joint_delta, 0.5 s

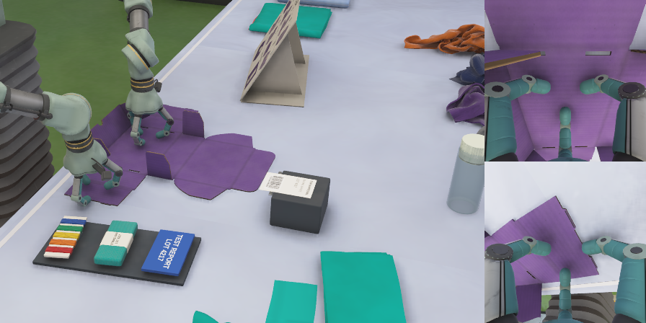R joints 91 44 -117 92 -95 62 -2, 516 -226 808, 1 26 -97, -89 -44 -13, 48, tips 0 -31 132, 30 17 133, -27 15 133. L joints 90 13 -116 81 -108 75 75, 534 51 803, 3 0 -100, 89 46 2, 47, tips 0 31 132, 28 -16 132, -27 -16 133. Torso joints 347. Base. Camera 1157 -1378 1656, -21 83 -51, 97 26 3

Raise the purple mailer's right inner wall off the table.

R386591644435733481225485t500500500i493496500m500500500 L485499495498487484512513t500500500i509493509m493498504 B500500500
